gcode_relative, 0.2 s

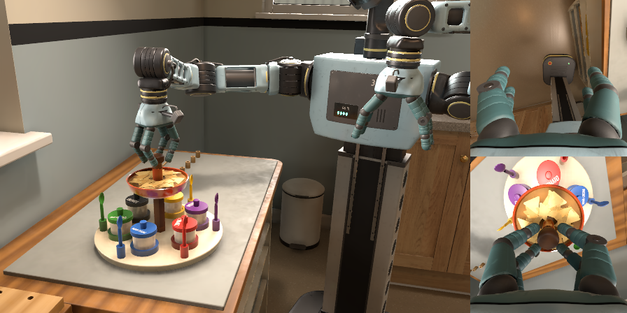R 545 -359 228, 0 0 -100, 99 -16 0, 25, tips 19 -20 131, 19 21 131, -19 21 131, -19 -21 131. L 411 140 335, 0 0 -100, 0 -100 0, 112, tips 19 66 131, 19 -66 131, -19 -66 131, -19 66 131. Base. Camera 1254 290 561, -81 -49 -33, -52 85 2

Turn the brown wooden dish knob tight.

T1 G91 G1 X-1.2 Y0.1 Z0.0 A0.0 B0.0 C5.9 S24.6
